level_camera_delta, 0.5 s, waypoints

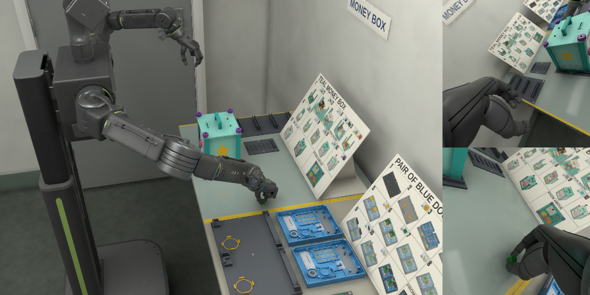R 124 1081 1216, 0 100 -1, 74 1 67, 2, tips 13 29 104, 14 50 105, 5 37 56, -8 34 50, -18 33 45. L -136 827 1766, 0 100 0, -96 1 29, 30, tips 13 -18 104, 20 -60 105, 5 -60 105, -8 -34 56, -18 -33 50. Base. Camera 1092, -1 58 82, 100 2 0

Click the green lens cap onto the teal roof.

R499404500500500500498t501511497i501490496m500500497r499500499l500501498 L500500500t500500500m500499500r500500500l500500500 B500500500
